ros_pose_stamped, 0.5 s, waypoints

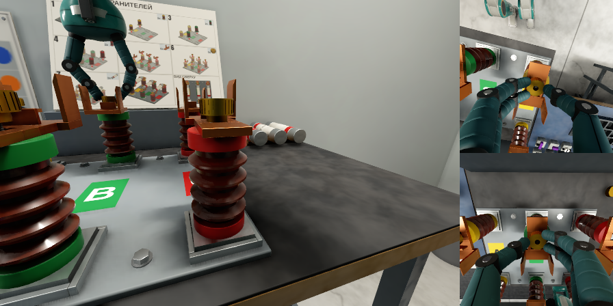R 598 -4 152, 0 0 -100, -11 -99 0, 19, tips 0 -18 145, 12 16 146, -12 18 147. L 375 181 151, 0 0 -100, -1 100 0, 19, tips 0 19 145, 12 -17 146, -12 -17 146. Base. Camera 180 -43 142, 85 -44 -29, -46 -89 0
right_pose: {position: {x: 0.5976, y: -0.0043, z: 0.1524}, orientation: {x: 0.998, y: -0.057, z: 0.002, w: 0.001}}
right_gripper: {position: 0.0187}
right_thumb: {thumb_x: 0.0000, thumb_y: -0.0185, thumb_z: 0.1453}
right_index: {index_x: 0.0115, index_y: 0.0162, index_z: 0.1463}
right_middle: {middle_x: -0.0115, middle_y: 0.0184, middle_z: 0.1470}
left_pose: {position: {x: 0.3752, y: 0.1814, z: 0.1512}, orientation: {x: 0.004, y: -1.000, z: -0.002, w: 0.002}}
left_gripper: {position: 0.0187}
left_thumb: {thumb_x: 0.0000, thumb_y: 0.0190, thumb_z: 0.1450}
left_index: {index_x: 0.0115, index_y: -0.0166, index_z: 0.1458}
left_middle: {middle_x: -0.0115, middle_y: -0.0170, middle_z: 0.1460}
base: {forward: 0.0000, left: 0.0000, turn_left: 0.000}

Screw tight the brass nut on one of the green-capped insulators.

right_pose: {position: {x: 0.5964, y: -0.0047, z: 0.1576}, orientation: {x: 0.923, y: 0.386, z: 0.000, w: 0.004}}
right_gripper: {position: 0.0273}
right_thumb: {thumb_x: 0.0000, thumb_y: -0.0220, thumb_z: 0.1455}
right_index: {index_x: 0.0115, index_y: 0.0211, index_z: 0.1463}
right_middle: {middle_x: -0.0115, middle_y: 0.0217, middle_z: 0.1472}
left_pose: {position: {x: 0.3766, y: 0.1809, z: 0.1514}, orientation: {x: -0.431, y: -0.903, z: -0.003, w: 0.001}}
left_gripper: {position: 0.0035}
left_thumb: {thumb_x: 0.0000, thumb_y: 0.0090, thumb_z: 0.1420}
left_index: {index_x: 0.0115, index_y: -0.0108, index_z: 0.1440}
left_middle: {middle_x: -0.0115, middle_y: -0.0103, middle_z: 0.1441}
base: {forward: 0.0000, left: 0.0001, turn_left: 0.000}
